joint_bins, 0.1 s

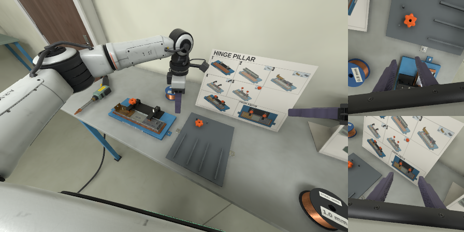R joints 12 72 10 128 -108 77 21, 485 -346 1064, 69 17 -71, 25 -97 1, 68. L joints 92 17 -87 72 -89 94 -27, 538 76 963, 0 0 -100, -99 -13 0, 50. Torso joints 366. Base. Head 12 48. Camera 147 16 1333, 66 13 -74, 20 -98 0

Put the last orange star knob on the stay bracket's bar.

128 128 128 128 128 128 128 135 128 115 127 118 128 128 159 99 128 128 128 128 128 128
